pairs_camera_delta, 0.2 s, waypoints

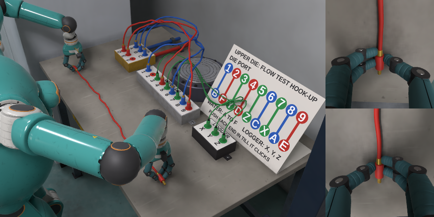R -10 224 1220, 5 80 60, 85 -35 39, 8, tips 0 -14 145, 12 10 146, -12 12 147. L -416 -194 1723, -3 72 69, -86 34 -39, 9, tips 0 14 144, 12 -11 145, -12 -13 146. Base. Camera 1830, 0 -77 -64

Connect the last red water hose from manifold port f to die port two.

R: position x=+0 y=+3 z=+2 rotation rx=-0.1 ry=+0.0 rz=+0.0 grip=-8 thumb thumb_x=+0 thumb_y=+30 thumb_z=-16 index index_x=+0 index_y=-20 index_z=-10 middle middle_x=+0 middle_y=-24 middle_z=-12 | L: position x=-1 y=+3 z=+3 rotation rx=+0.0 ry=-0.2 rz=+0.3 grip=-9 thumb thumb_x=+0 thumb_y=-26 thumb_z=-15 index index_x=+0 index_y=+20 index_z=-10 middle middle_x=+0 middle_y=+22 middle_z=-10 | base forward=+0 left=+0 turn_left=+0.0
